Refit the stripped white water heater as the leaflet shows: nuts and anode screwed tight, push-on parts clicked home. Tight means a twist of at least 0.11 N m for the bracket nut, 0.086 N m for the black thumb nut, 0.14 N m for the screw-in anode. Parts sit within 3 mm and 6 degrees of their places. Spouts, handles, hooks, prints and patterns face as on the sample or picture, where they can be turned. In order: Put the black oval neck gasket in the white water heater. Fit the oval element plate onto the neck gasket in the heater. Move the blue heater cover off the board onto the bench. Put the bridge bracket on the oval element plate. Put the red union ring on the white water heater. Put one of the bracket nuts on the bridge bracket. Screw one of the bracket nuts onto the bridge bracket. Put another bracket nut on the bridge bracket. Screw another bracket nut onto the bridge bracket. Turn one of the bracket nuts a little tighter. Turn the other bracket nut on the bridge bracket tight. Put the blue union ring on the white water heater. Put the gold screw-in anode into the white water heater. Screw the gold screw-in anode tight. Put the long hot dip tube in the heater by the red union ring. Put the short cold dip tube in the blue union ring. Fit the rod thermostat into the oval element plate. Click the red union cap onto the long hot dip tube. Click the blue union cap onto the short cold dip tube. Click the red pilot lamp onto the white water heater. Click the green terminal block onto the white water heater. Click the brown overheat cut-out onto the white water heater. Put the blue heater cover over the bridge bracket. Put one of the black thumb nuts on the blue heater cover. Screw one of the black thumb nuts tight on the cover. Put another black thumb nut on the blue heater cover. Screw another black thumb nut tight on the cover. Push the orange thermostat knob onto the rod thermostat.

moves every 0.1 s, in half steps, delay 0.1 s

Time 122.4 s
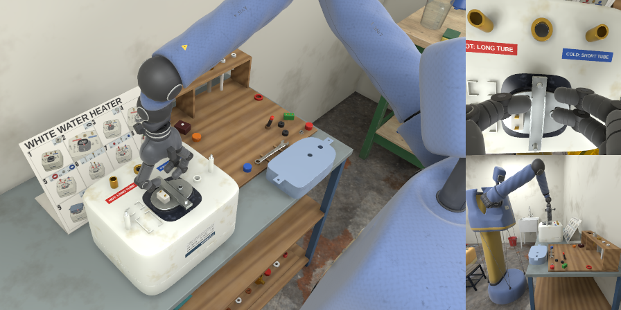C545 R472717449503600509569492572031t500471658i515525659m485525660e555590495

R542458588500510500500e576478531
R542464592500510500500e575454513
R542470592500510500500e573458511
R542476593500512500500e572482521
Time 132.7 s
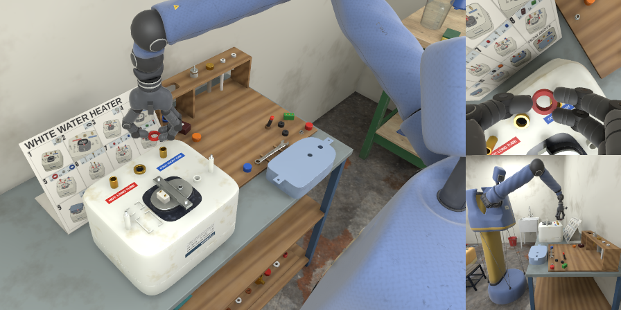C545 R457714480499600501599500510026t500474659i515522660m485523660e560596501

R440498406e429506454
R440498406
R440498406
R444500411t500504499m500495498
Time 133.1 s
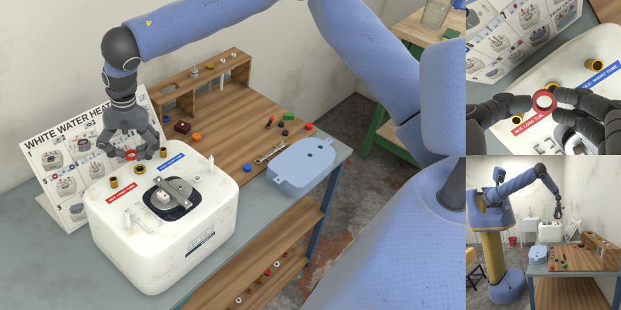C545 R446714462499600501599500510026t500474659i515522660m485523660e548596493

R451502423
R469516450
R486526477
R498520494
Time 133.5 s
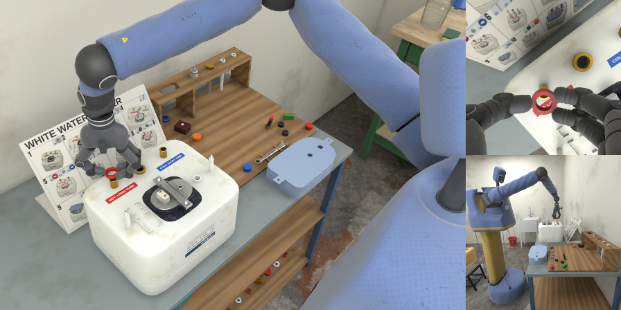C545 R437717449500600501599500510026t500474659i515522660m485523660e536599484

hold
hold
hold
R500498496
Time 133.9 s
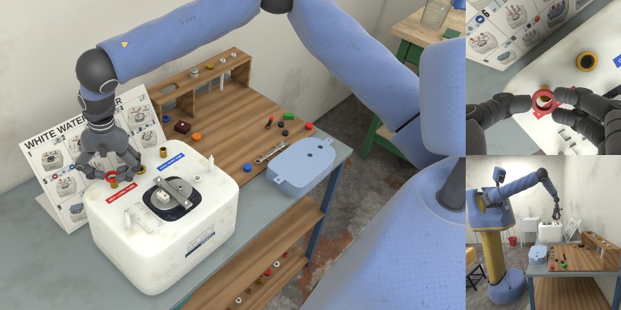C545 R437719449499600501599501511026t500474659i515522660m485523660e535601484

R502502500502500504500
R502506502505500508500
R504506502
R502506500502500504500
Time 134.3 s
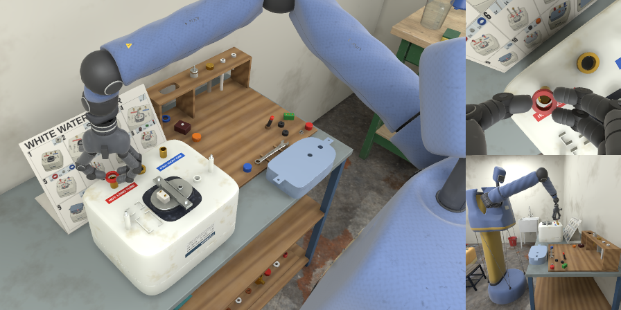C545 R437720450496600503599504511026t500474659i515522660m485523660e537601486

R500508496
R500508496
R500508496
R500508498
